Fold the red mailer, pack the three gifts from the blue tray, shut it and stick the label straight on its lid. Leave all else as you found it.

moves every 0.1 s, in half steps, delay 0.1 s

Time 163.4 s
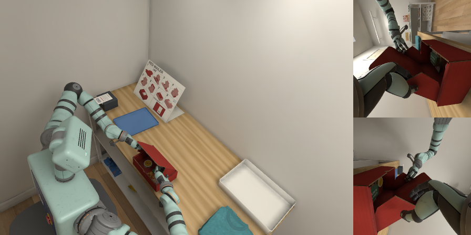C545 R512763410526556578426460553037t513515604i518564605m503564605e529730295 L480769454569564534439526575000t511464602i517456603m504453605e385703487

R508476461523474512500
R516482456521472512500 L498500498502500498500
R523488453521472512500 L498500498505500493500
R529492453521476510500 L498500498511500487500
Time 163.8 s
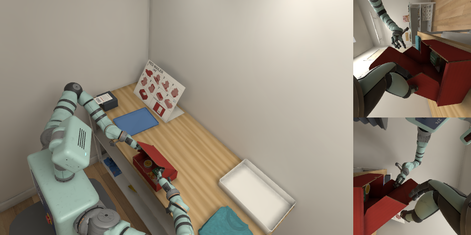C545 R515758402506543590422445532037t513515604i518564605m503564605e530713294 L480769454570563534439526575000t511464602i517456603m504453605e385703487

R531496453519482510500e500506498 L498502498514500482500e504516504
R522494464520496514500 L498502498516500480500
R508486477522510518500 L498502498518500478500
R491480489522524520500 L496504498520498478500
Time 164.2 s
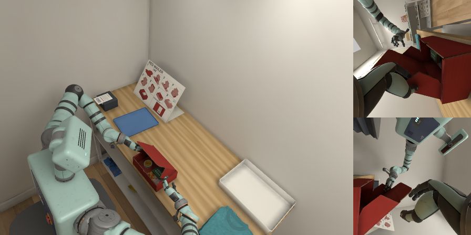C545 R520757393495529596426434516037t513515604i518564605m503564605e529713292 L480769454577549541443525578000t511464602i517456603m504453605e385706488

R478474498522532522500 L496502498520498478500t507476487i500515493m500512493
R472472503523536526500 L498502498520500478500
R472472503523538526500 L498502498520500478500
R470472505523538524500 L496504498520500476500
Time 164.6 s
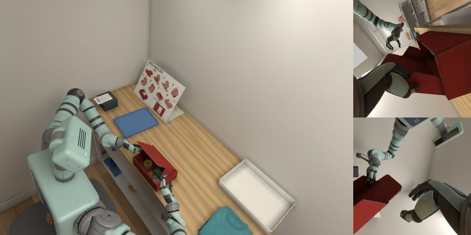C545 R517751392515513598444419520037t513515604i518564605m503564605e527718287 L480769454583530547446522581000t512464602i516456604m502453605e385713488

R471474509523536524500 L496502498520500476500e510534499
R469480513523536526500 L498502500518500478500
R467484515523538526500e504584538 L498502500518500478500
R466484518523538524500 L498502498520500478500
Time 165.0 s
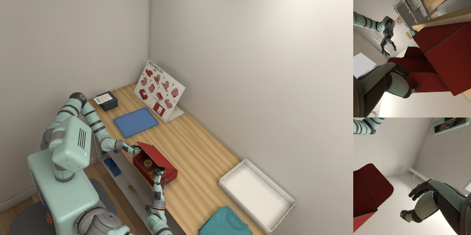C545 R511746395541503591467407518037t513515604i518564605m503564605e527729289 L480770454586509550450520584000t512464602i516455604m501453605e387720488

R464484520523536524500 L498502498520500476500
R464486520523536524500 L498502500518500476500
R466484522521536524500 L498502498518500478500e516526496
R461484530511532525500 L498502498516500480500
